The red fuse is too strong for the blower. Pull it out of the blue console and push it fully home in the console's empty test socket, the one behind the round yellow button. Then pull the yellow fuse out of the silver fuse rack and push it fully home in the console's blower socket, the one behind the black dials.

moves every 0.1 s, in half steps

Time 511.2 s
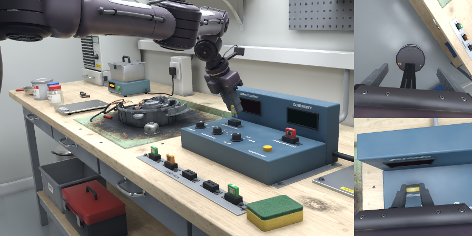C515 R538580554536591523554500416028e497511466 L400516510500600500598500478110e326428475

hold
hold
hold
R496502499
R494508501
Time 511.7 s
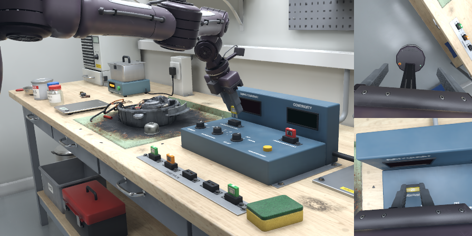C515 R538580554536591523554500416028e497511465 L400516510500600500598500478110e326428475

R496508499
R497506498
R495506497
R495508497
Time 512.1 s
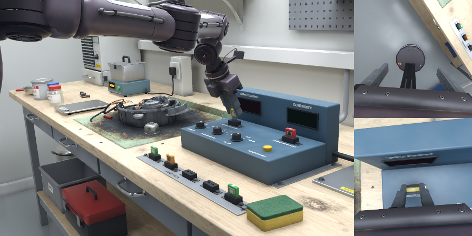C515 R537583555536591523554500416028e496512466 L400516510500600500598500478110e326428475

R498508496
R496508495
hold
hold
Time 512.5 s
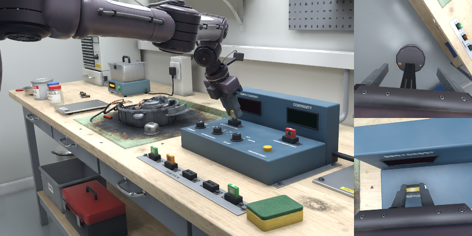C515 R537584555536590523554500416028e496513466 L399516510500600500598500478110e326428475

hold
R495508497
R495514497
R495516497
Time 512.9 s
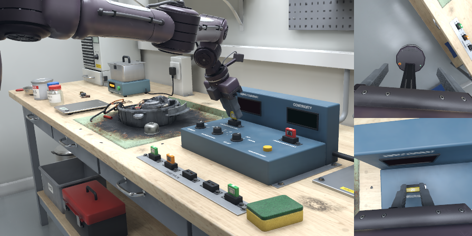C515 R537585555536590523554500416028e496513466 L399516510500600500598500478110e326428475

R495520497
R496524495
R496526495
hold
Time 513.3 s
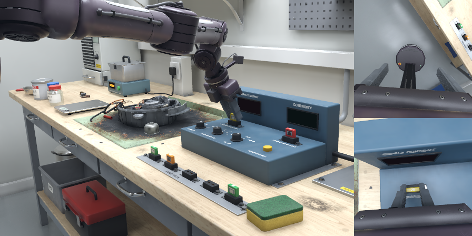C515 R537586555537590524554500416028e496514466 L399516510500600500598500478110e326428475

hold
R496510495
R496504495
R496496495
R496490495
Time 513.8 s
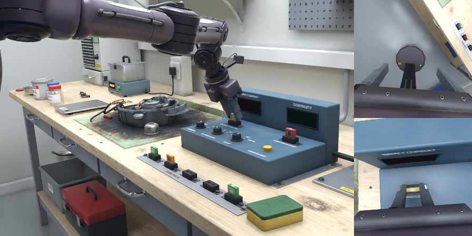C515 R537586555536591523554500416028e496514466 L400516511500600500598500478110e326428475

hold
hold
R495494494
hold
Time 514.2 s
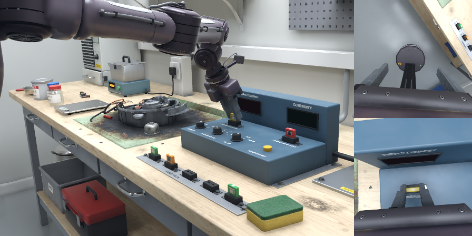C515 R537586555536591523554500416028e496514466 L400516510500600500598500478110e326428475

hold
hold
R495494494500500500514
hold
hold
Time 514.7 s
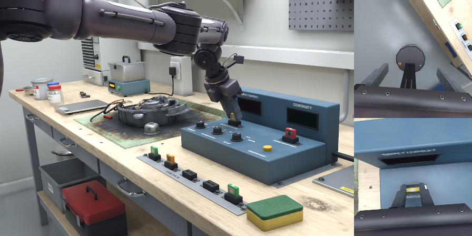C515 R537586555536590523554500416028e496514465 L400516510500600500598500478110e326428475

hold
hold
hold
R497500500
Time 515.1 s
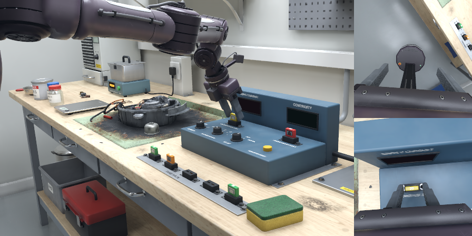C515 R537585554536591523554500416042e496514465 L399516510500600500598500478110e326428475

R497486500
R497468498
R492450494500500500500
R482438487 L496498495
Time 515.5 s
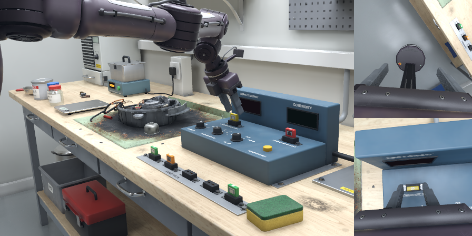C515 R537580554536591523554500416042e497512465 L400516511500600500598500478110e326428475

R468440480
R458452470
R450462467
R447468467e511492481
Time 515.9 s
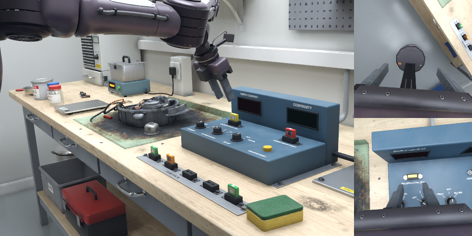C515 R529569549536590523554500416042e501510459 L400516510500600500598500478110e326428475

R454476472e509478487
R466482478e507468493
R480490486e503478500
R490496493
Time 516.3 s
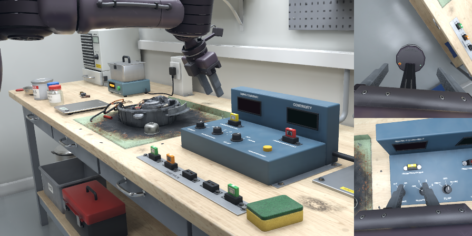C515 R522565544536590523554500416042e503505456 L400516510500600500598500478110e326428475

hold
hold
hold
hold
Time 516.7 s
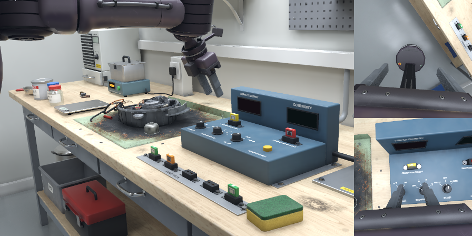C515 R522565544536591523554500416042e503504456 L400516510500600500598500478110e326428475

hold
hold
hold
hold
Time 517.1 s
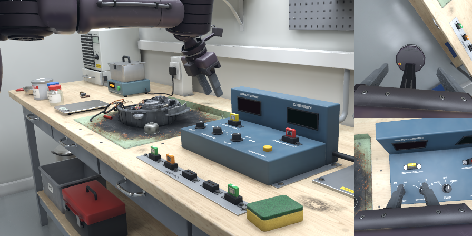C515 R521565544536591523554500416042e503504456 L400516510500600500598500478110e326428475

hold
hold
hold
hold
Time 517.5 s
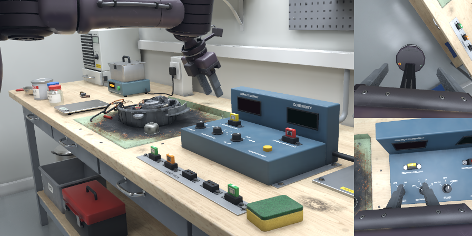C515 R522565544535591523554500416042e503504456 L400516510500600500598500478110e326428475

done
